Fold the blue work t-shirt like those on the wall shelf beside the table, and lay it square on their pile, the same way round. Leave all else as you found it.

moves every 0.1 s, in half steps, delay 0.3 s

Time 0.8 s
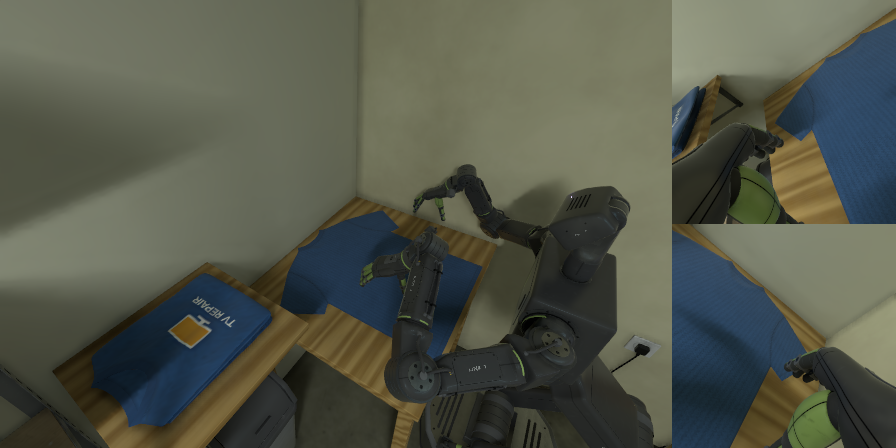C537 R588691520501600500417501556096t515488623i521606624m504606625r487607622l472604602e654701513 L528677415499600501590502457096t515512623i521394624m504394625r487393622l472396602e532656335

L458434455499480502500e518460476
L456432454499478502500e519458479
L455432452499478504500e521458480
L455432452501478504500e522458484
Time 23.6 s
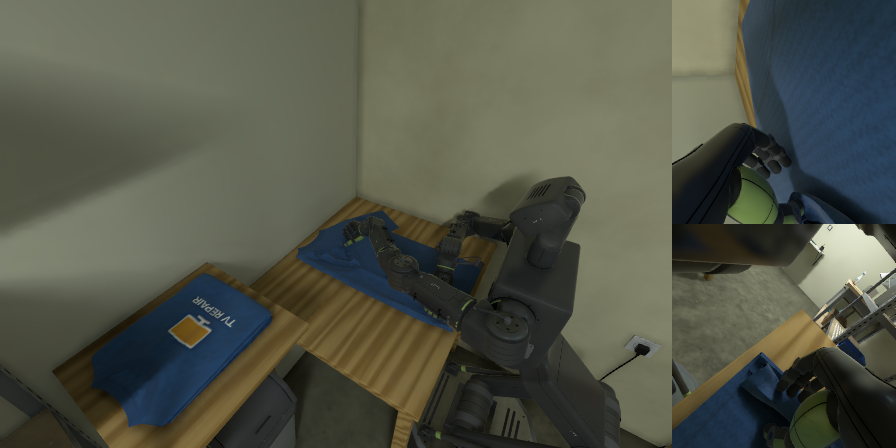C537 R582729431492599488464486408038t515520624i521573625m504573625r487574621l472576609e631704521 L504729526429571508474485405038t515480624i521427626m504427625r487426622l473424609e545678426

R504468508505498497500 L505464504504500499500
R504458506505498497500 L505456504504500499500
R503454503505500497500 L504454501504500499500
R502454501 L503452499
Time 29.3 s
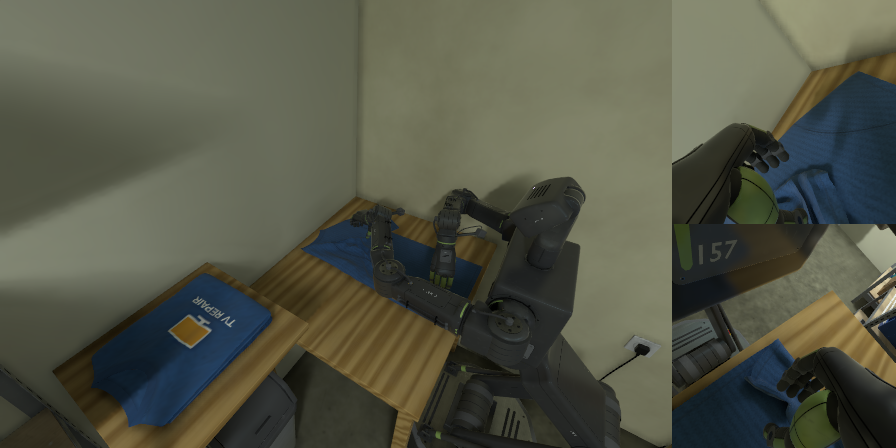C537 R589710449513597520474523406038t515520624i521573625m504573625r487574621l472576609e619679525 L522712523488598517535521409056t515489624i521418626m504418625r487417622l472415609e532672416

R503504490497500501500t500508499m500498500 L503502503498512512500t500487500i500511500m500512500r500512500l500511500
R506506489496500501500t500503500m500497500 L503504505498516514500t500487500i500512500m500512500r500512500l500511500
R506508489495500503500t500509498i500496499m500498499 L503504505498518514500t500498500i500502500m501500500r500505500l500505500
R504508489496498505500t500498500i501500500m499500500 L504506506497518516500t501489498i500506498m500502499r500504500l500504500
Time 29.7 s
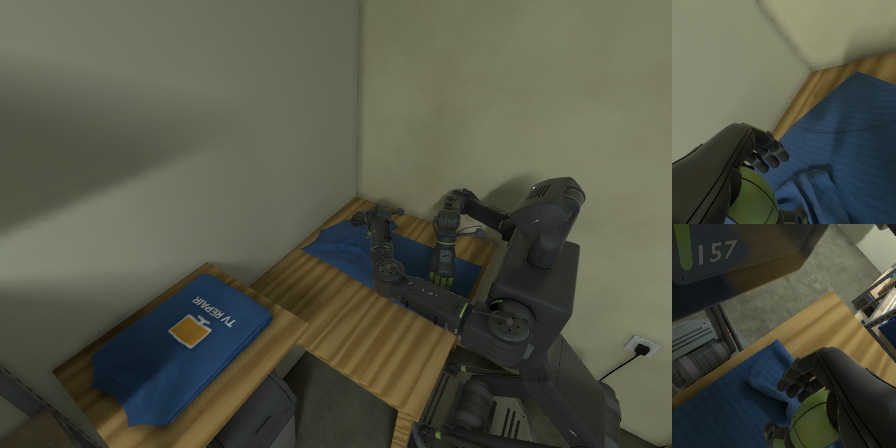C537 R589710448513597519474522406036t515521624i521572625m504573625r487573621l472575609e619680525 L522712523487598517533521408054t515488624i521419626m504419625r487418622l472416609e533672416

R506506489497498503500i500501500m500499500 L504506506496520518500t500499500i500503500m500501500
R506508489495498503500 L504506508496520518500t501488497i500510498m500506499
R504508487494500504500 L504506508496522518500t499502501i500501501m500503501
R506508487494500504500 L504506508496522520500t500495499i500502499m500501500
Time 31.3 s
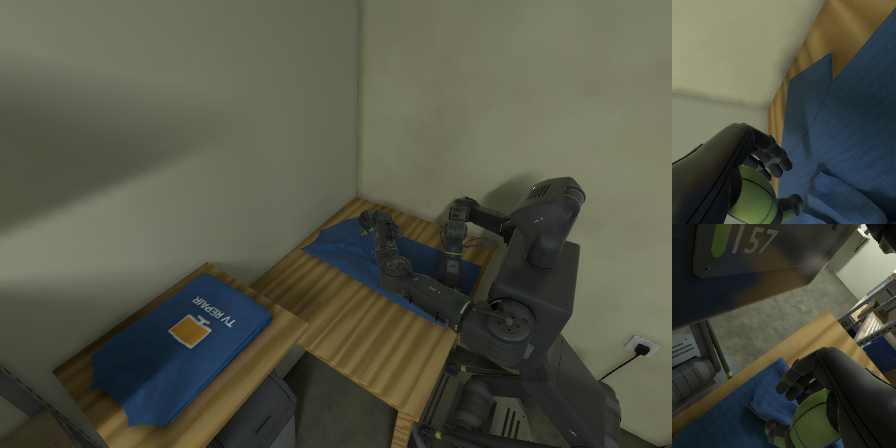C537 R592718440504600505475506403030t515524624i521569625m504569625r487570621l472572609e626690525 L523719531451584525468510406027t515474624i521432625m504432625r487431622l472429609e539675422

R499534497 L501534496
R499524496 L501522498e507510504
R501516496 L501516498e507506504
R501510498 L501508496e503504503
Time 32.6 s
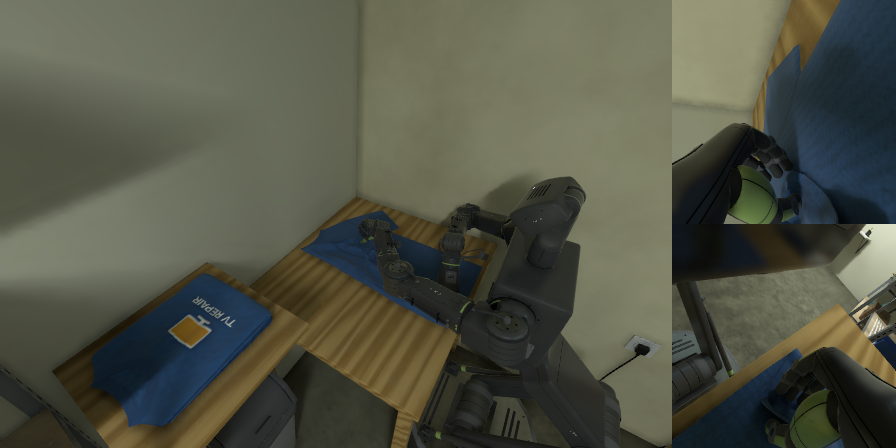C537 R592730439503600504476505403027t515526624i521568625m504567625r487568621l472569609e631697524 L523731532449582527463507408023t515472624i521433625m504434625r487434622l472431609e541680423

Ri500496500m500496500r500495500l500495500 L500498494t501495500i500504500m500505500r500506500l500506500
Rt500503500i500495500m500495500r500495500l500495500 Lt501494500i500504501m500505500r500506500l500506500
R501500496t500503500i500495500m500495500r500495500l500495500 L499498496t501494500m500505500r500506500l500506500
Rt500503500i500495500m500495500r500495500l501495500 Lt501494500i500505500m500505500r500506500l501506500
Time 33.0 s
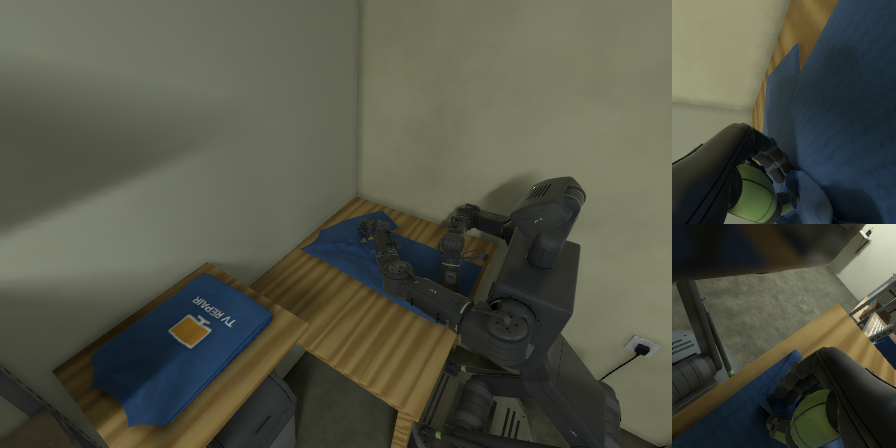C537 R592731439503600504476505403018t515530624i521563625m504563625r487561621l472563609e630697524 L523731531449582527463507408013t514467625i521437625m504440625r487440622l472438609e541681422

Rt499503500i500495500m500495500r500495500l501495500 Lt501493499i500507499m500506499r500506500l501506500
Rt499504500i500495500m500495500r500495500l500495500 Lt500492499i500507499m500506499r500506500l500506500
Ri500494500m500495500r500495500l500495500 Li500507500m500505500
Rt500505501i500494500m500494500r500495500l500495500 Lt501497499i500507499m500505500
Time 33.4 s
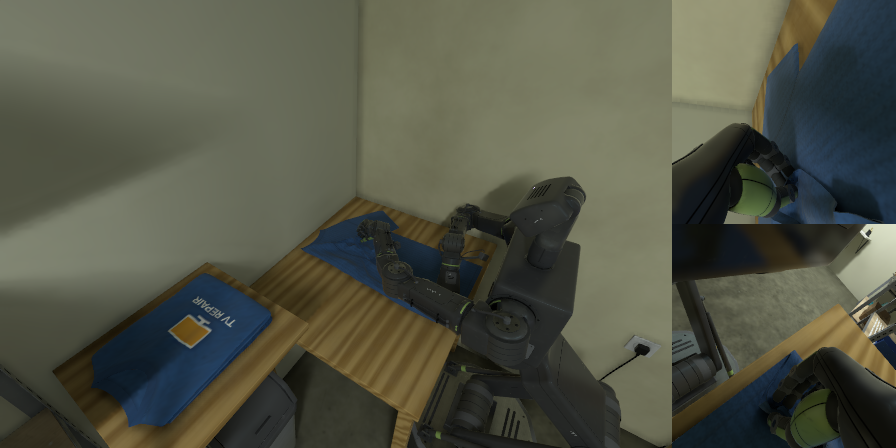C537 R592731439503600504476505403010t516533624i521557626m504557625r487555622l472557609e630698524 L522731531449582527463507408003t515462625i521442626m504446626r487447622l472446610e540681422

Rt500505500i500493499m500494500r500495500l500496500 Lt501497499i500509498m500505499
Rt500506500m500494500 Lt501489497m500504498
Rt500508499i500495498 Lt503476492i499510496m501505497
Rt501510497i500495498m500497498 Lt504465485i498516493m501508495
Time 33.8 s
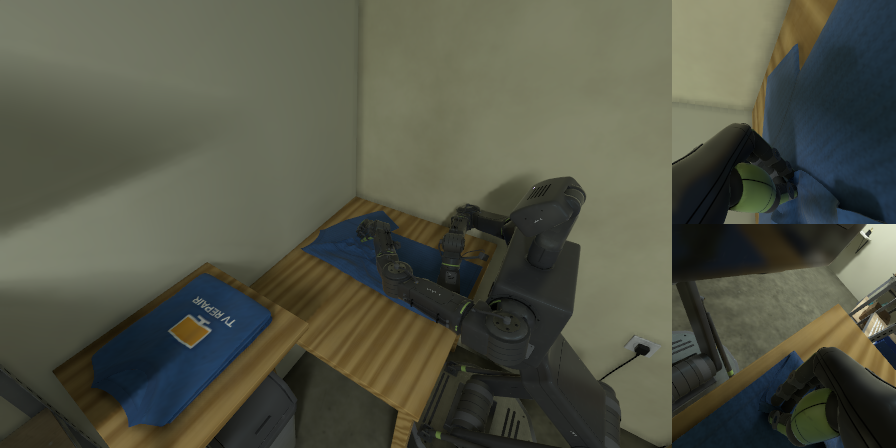C537 R592731439503600504476505403001t515536625i521552626m504551626r487549622l472551609e630698524 L522731531449582527463507408000t514463626i521448626m504450627r487452622l472451610e540680422

Rt502522492i499489495m501494496 Lt505464484i498518492m501509495
Rt504533486i498484493m501491495 Lt505465484
Rt504537484i497483492m501490495 Lm502510494
hold
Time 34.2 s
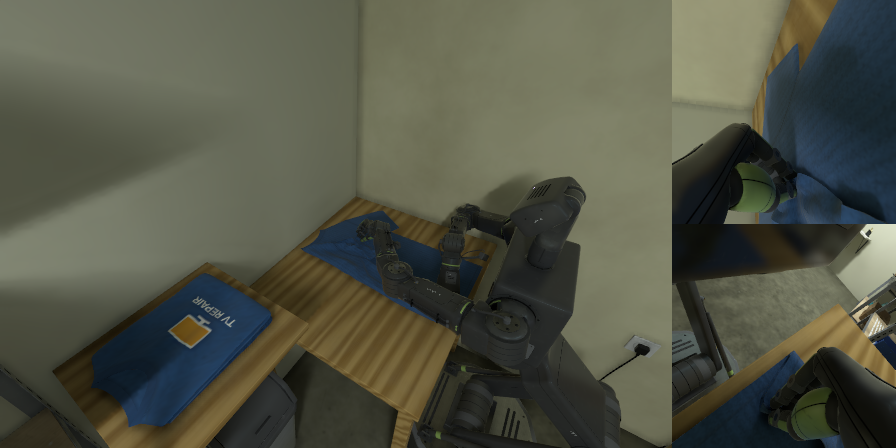C537 R592731439503600504476505403000t514535626i521549625m504549626r487547622l472549609e630697524 L522731531449582527463507408000t514459625i523449626m503450626r487452622l472451610e540681422

hold
Rt506534484 Lm500511494
hold
hold
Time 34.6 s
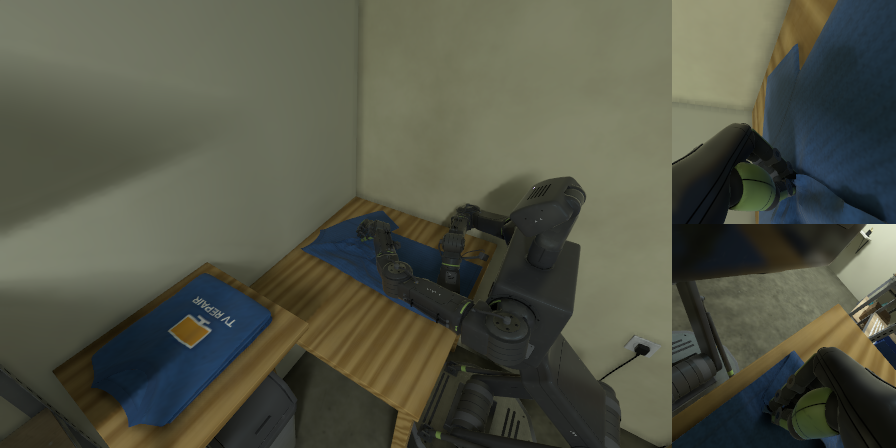C537 R592731439503600504476505403000t513538625i522546624m502548626r487547622l472549609e630698524 L522731531449582527463507408000t514458625i522449626m505449626r487452622l472451610e540681422

hold
hold
R499494497 L501490496
R499490496 L499482496
R498486493 L496470494
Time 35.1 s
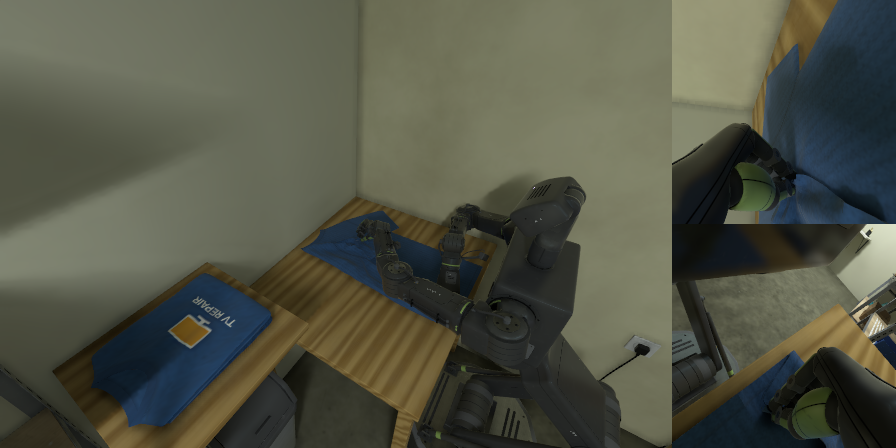C537 R592731439503600504476505403000t513539625i522546624m502548626r487547622l472549609e630698524 L522731531449582527463507408000t513458625i522449626m502450626r487452622l472451610e540681422

R498482493 L492462491
R496478492 L489458488
R496476492 L488458486
R495476490 L487458483
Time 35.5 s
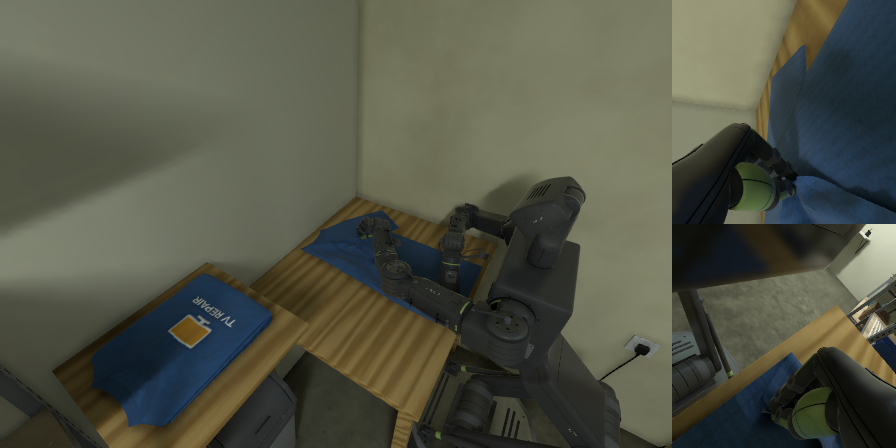C537 R592729438503600504476505403000t513539625i522546624m502549626r487547622l472549609e629697523 L522727530449582527463507408000t513458625i522448626m502450626r487452622l472451610e539679421

R495478490 L485462481
R496486492 L492476487
hold
L503498499
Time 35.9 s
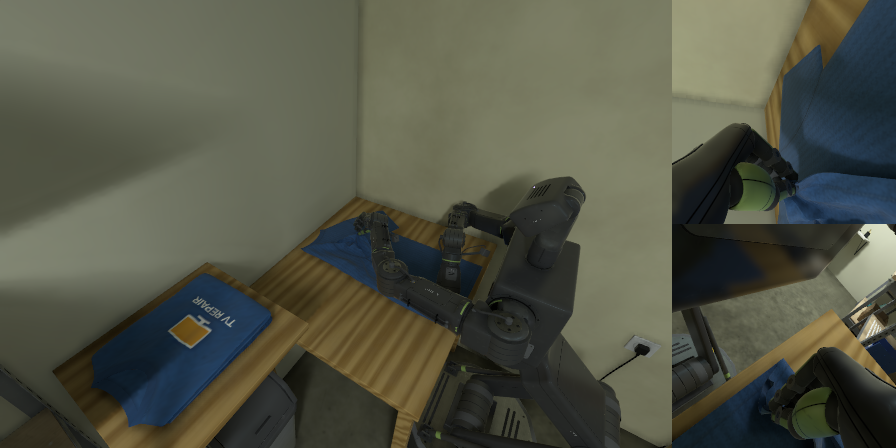C537 R591724437503600504476504403000t513539625i522546624m502549626r487547622l472549609e625694523 L519718528449582527463507408000t513458625i522448626m502450626r487452622l472451610e535675418

hold
hold
R501498496
hold
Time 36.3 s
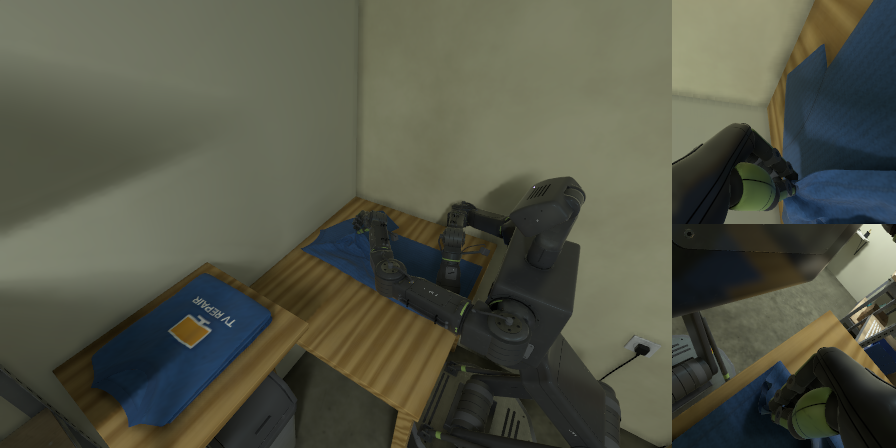C537 R590723437503600504476505403000t513539625i522546624m502549626r487547622l472549609e624694523 L518717527449582527463507407000t513458625i522448626m502450626r487452622l472451610e534674417

hold
R497494491 L490482484
R493488483 L478468472
R490486478500500500500 L470460463500498500500e473474472
R491486476 L469460460
R493484477497498501500 L467458460
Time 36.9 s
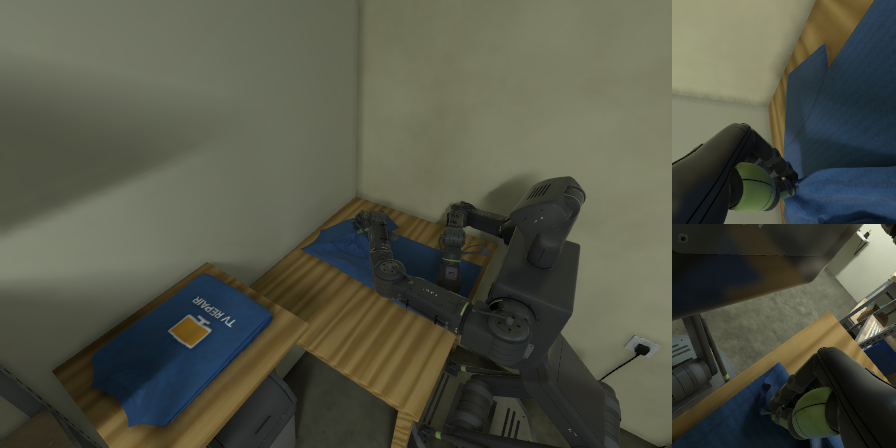C537 R590722436503600504476504403000t513539625i522546624m502549626r487547622l472549609e623694522 L517715525449582527463507407000t513458625i522448626m502450626r487452622l472451610e533673416

R491484476 L465458459498498499500
R489486475 L464456457
R488486473 L460456455499498502500
R488484471499498502500 L458458453499496502500
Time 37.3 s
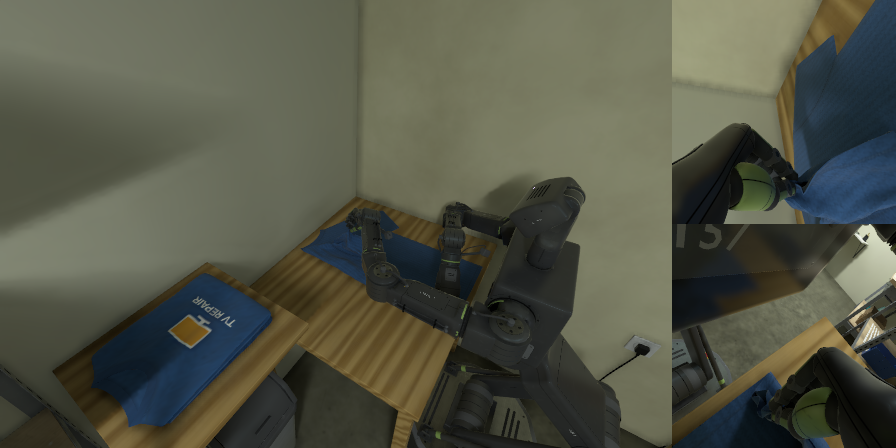C537 R588719431502600503477503403000t513539625i522546624m502549626r487547622l472549609e617693520 L509706517449582526464506407000t513458625i522448626m502450626r487452622l472451610e527668409

R490484472497498501500 L457454452498496499500
R490486472497498501500 L457454452498496499500e485472468
R488486471497498503500 L456454454497494501500e488474471
R488486473e476488484 L453456456497494501500e492482472
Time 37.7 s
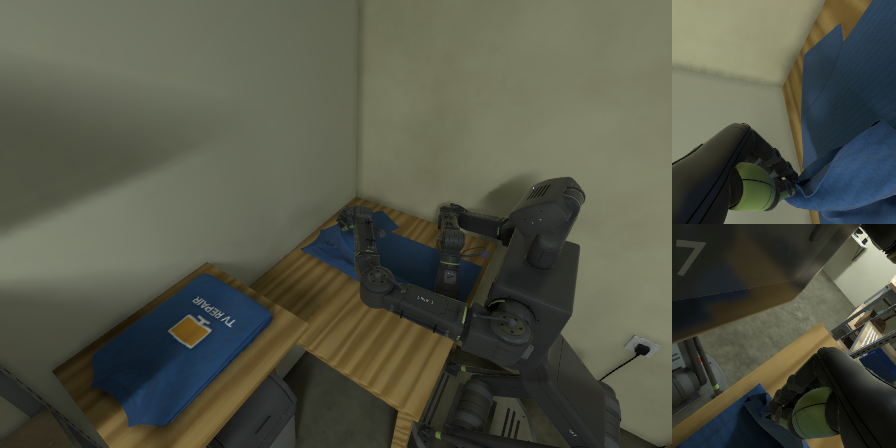C537 R585716425502600502478503403000t513539625i522546624m502549626r487547622l472549609e610691516 L500697507447582524466505406000t513458625i522448626m502450626r487452622l472451610e522664400

R488488473497500501500 L453462456500494500500e490484474
R490492474 L456470454500496500500
R490496474 L458478453497496501500
R489496475 L462484454
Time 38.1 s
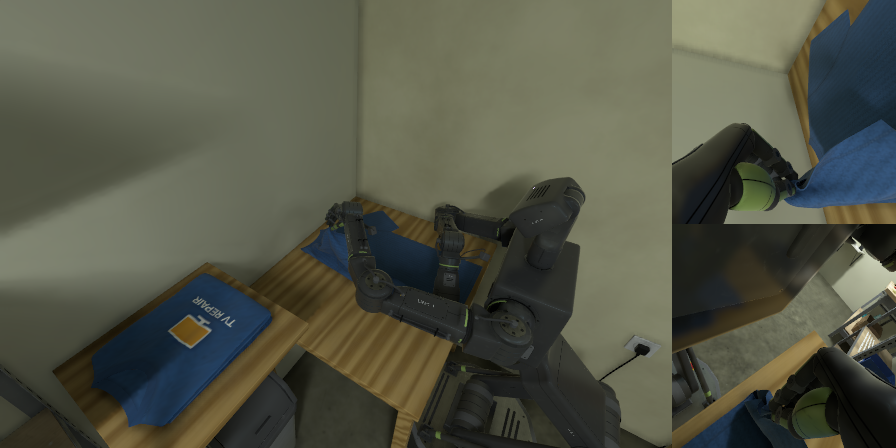C537 R582713419500600501478501402000t513539625i522546624m502549626r487547622l472549609e603690512 L489688497447582520470504405000t513458625i522448626m502450626r487452622l472451610e519659393

R490496478 L464488455
R490496480499500502500 L468494456
R491498482 L473496460
R495498490 L485496476
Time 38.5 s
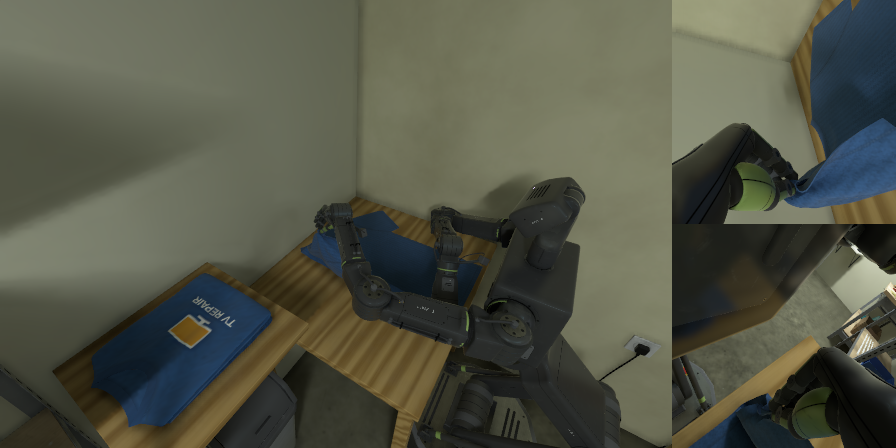C537 R579713414501600500479500402000t513539625i522546624m502549626r487547622l472549609e598689507 L480684487446582518472503404000t513458625i522448626m502450626r487452622l472451610e516658386

R501498496 L496496492
hold
hold
hold
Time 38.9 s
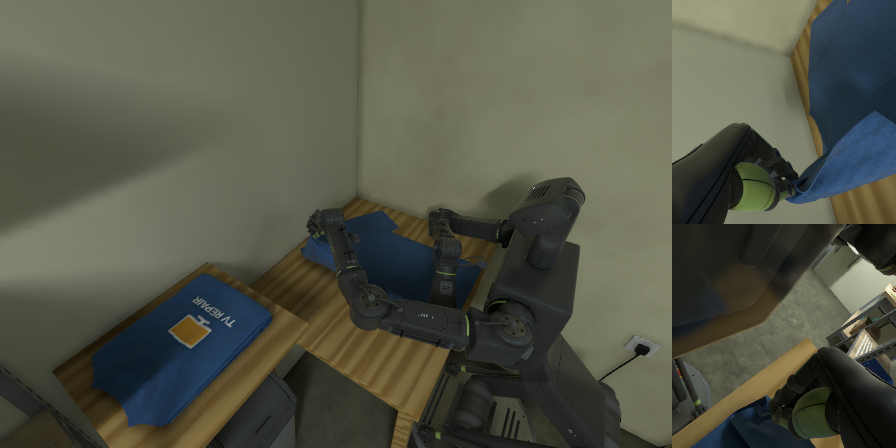C537 R577713411500600500479500402000t513539625i522546624m502549626r487547622l472549609e595688504 L474683480446582518472503404000t513458625i522448626m502450626r487452622l472451610e515659380

hold
R504498501 L506498502
L505498504
hold
hold
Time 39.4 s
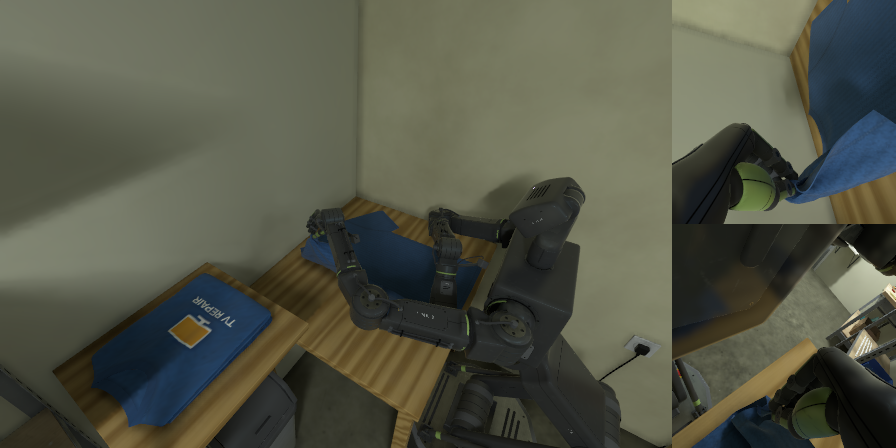C537 R577712411500600500479500402000t513539625i522546624m502549626r487547622l472549609e595688504 L474683480446582518472503404000t513458625i522448626m502450626r487452622l472451610e515659380

R502498501
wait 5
R499498496 L493496483502498501500
R495498490 L483494467502496501500
R492498485 L478494457500494500500
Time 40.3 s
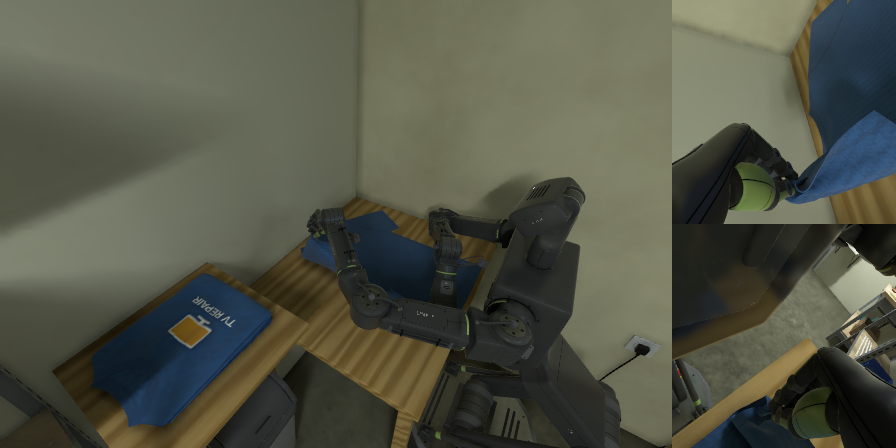C537 R577712411500600500479500402000t513539625i522546624m502549626r487547622l472549609e596688504 L475684481446582518472503404000t513458625i522448626m502450626r487452622l472451610e515659380

R493498483 L477494455500494500500e495496471
R495498484 L475496454500494500500e496496467
R494498486 L474496456500494500500
R492498485 L474500456500492500500
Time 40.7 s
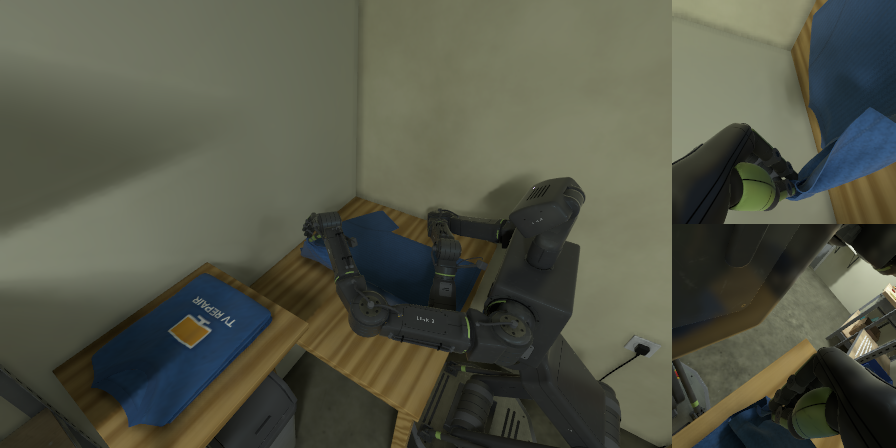C537 R576712409500600500479500402000t513539625i522546624m502549626r487547622l472549609e594688502 L471683474445582517475504403000t513458625i522448626m502450626r487452622l472451610e514659375

R492500485 L474506456500492500500
R492504485 L474516456500492500500
R494506486 L476524458500492500500
R496508486 L476530463498492499500
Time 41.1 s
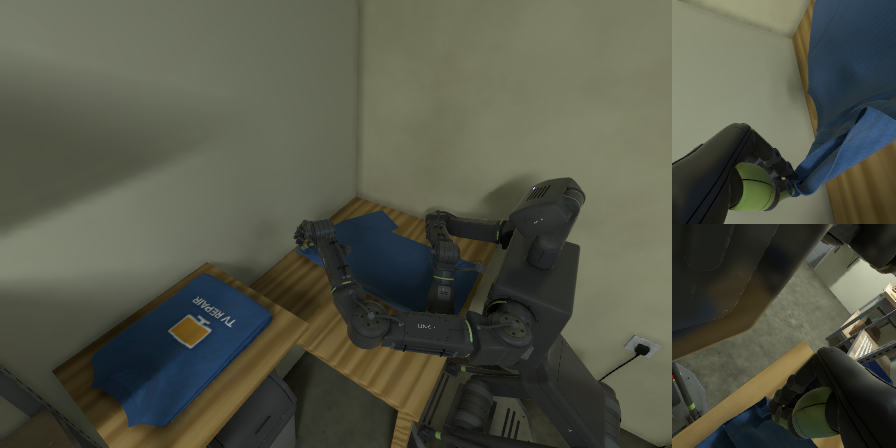C537 R574712405500600500479500402000t513539625i522546624m502549626r487547622l472549609e591688499 L464683464445582514481504402000t513458625i522448626m502450626r487452622l472451610e513659368

R496508486 L479532466497494501500
R495508488 L482536471499494502500
R497508491 L487532477500494500500
L492518485500496500500e502506486
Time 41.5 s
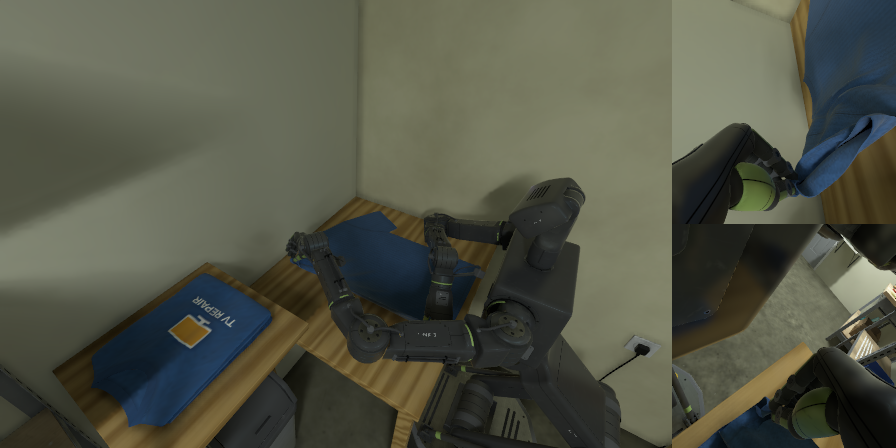C537 R572714402500600500479500402000t513539625i522546624m502549626r487547622l472549609e590688496 L458689455444582511486503401000t513458625i522448626m502450626r487452622l472451610e513663361

Le499498497
R504498501
hold
hold
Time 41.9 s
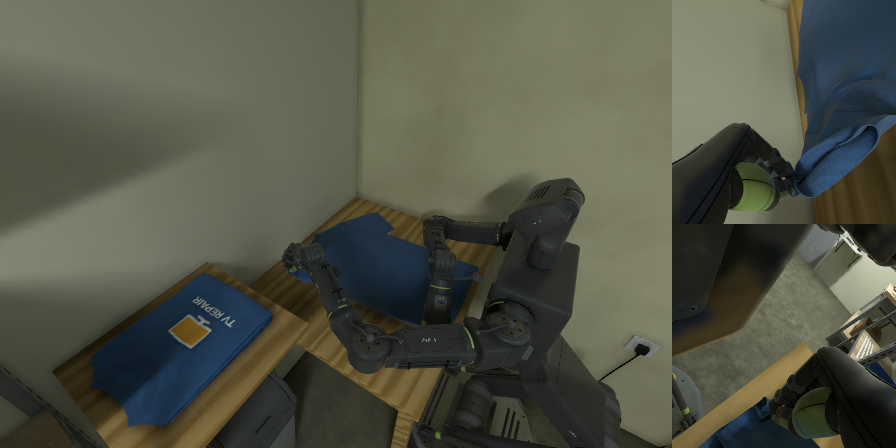C537 R571716400500600500479500402000t513539625i522546624m502549626r487547622l472549609e589690495 L455696450444582509489503401000t513458625i522448626m502450626r487452622l472451610e513665357

hold
hold
hold
hold
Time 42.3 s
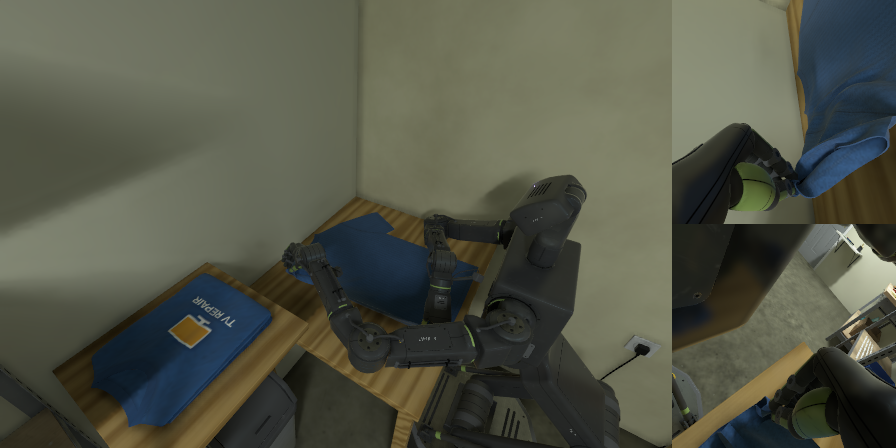C537 R571716400500600500479500402000t513539625i522546624m502549626r487547622l472549609e589689495 L455695450443582509489503401000t513458625i522448626m502450626r487452622l472451610e513665357

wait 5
L504496501
R503496503 L510492509500502500500
R506496506 L513486517
R508496507 L516482522500502500500
R508496509 L519482525500504500500
R508496509 L519484525500504500500
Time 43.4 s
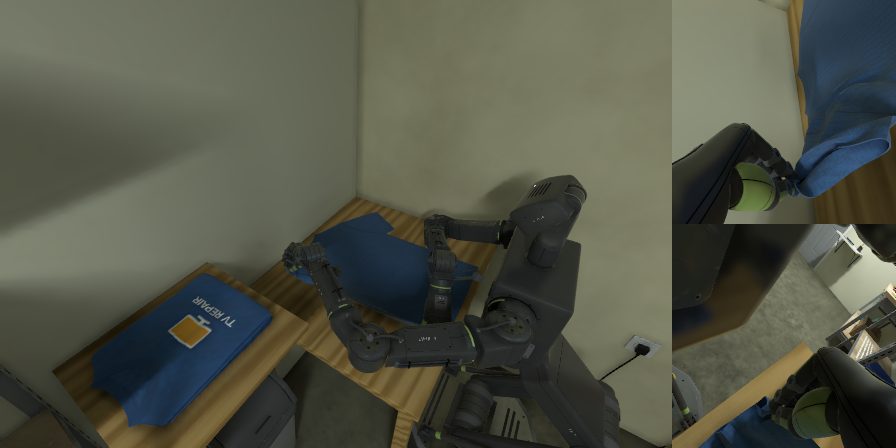C537 R571716400500600500479500402000t513539625i522546624m502549626r487547622l472549609e589689495 L455695450443582509489503401000t513458625i522448626m502450626r487452622l472451610e513665358

R508496509 L519484527500504500500
R510496509 L520484528500504500500
R509496511 L524484531499504502500
R509498511 L525484533499504502500
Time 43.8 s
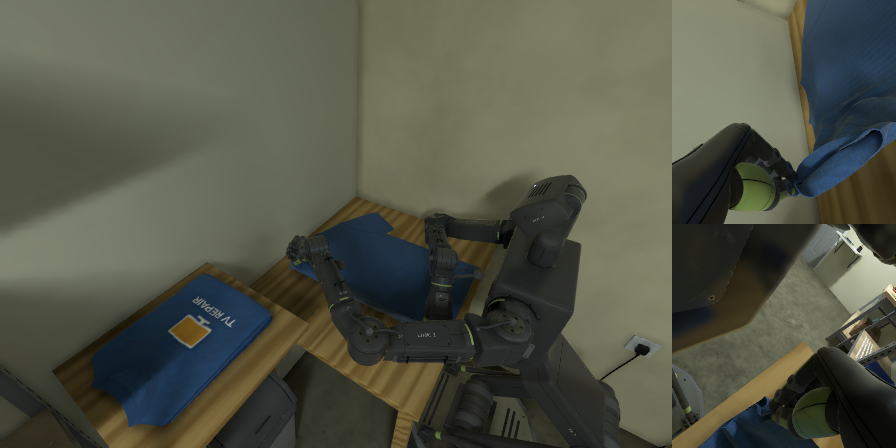C537 R572715402500600500479500402000t513539625i522546624m502549626r487547622l472549609e590689496 L459692456444582511486503401000t513458625i522448626m502450626r487452622l472451610e512664361

R511498512 L524488535500504500500
R512498514 L524490535500504500500
R512498516 L526490536500506500500
R512498516 L528490538502506501500
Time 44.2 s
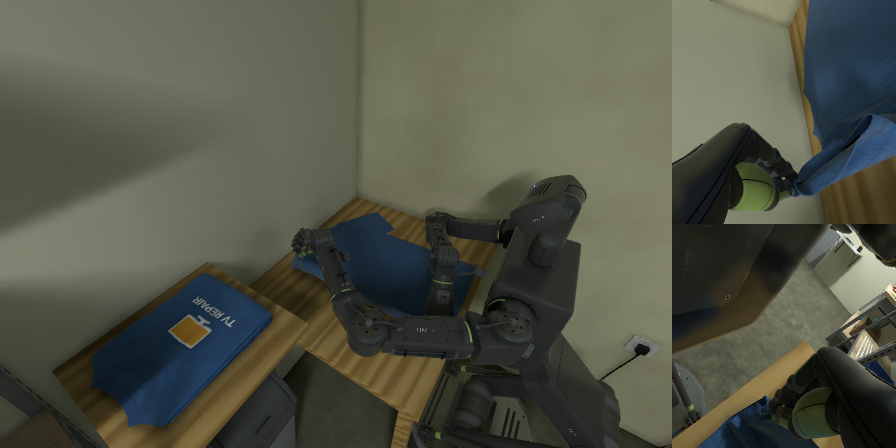C537 R574715404500600500479500402000t513539625i522546624m502549626r487547622l472549609e592689499 L463689463444582512483503401000t513458625i522448626m502450626r487452622l472451610e512662366

R512498514 L529492541502504501500e503490528
R513500517 L528494543500504500500
R513500519 L528494545500506500500
R513500519 L530500543499506502500
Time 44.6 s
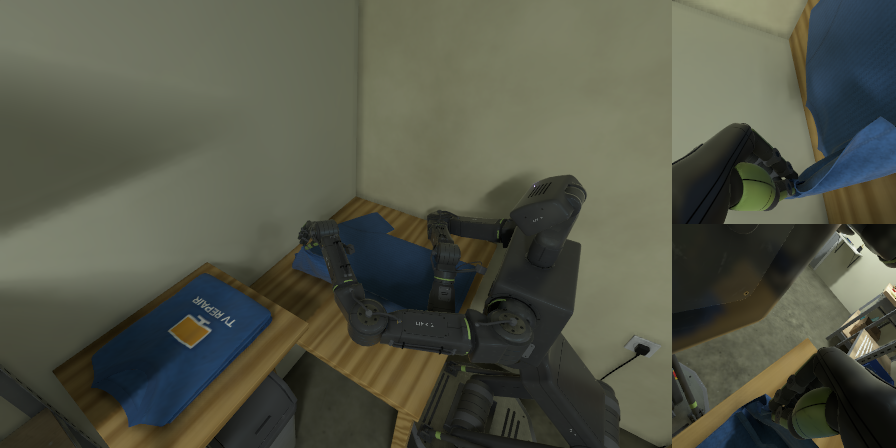C537 R576715408500600500479500402000t513539625i522546624m502549626r487547622l472549609e594689502 L469687471445582515479504402000t513458625i522448626m502450626r487452622l472451610e513662372

R513500519 L532504544501504503500
R513504519 L531514546503502503500
R513508517 L533526548503502503500
R513510517 L533536547503504505500
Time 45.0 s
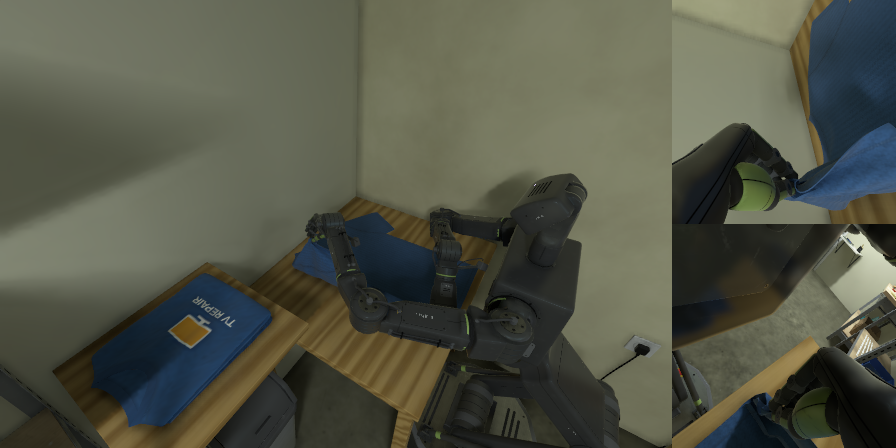C537 R578715412500600500479500402000t513539625i522546624m502549626r487547622l472549609e598689505 L474687481445582517476503403000t513458625i522448626m502450626r487452622l472451610e514660379

R513512519 L531538546
R512512516 L532538544503502503500
R512512516 L532540544e512514535
R512512516500502500500 L530540543501502503500
